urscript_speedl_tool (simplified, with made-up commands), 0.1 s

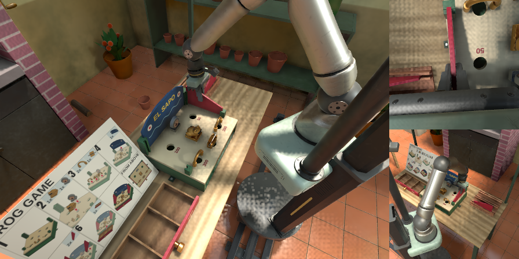R 24 607 671, 16 98 -8, -47 0 -89, 7. Base. Camera 752, -1 78 63, 100 1 0

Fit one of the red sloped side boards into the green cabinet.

speedl(in_tool([-0.004, -0.001, 0.019, 0.00, 0.00, 0.00]), a=5)
rq_move(254)
set_base([0.000, 0.000, 0.00])
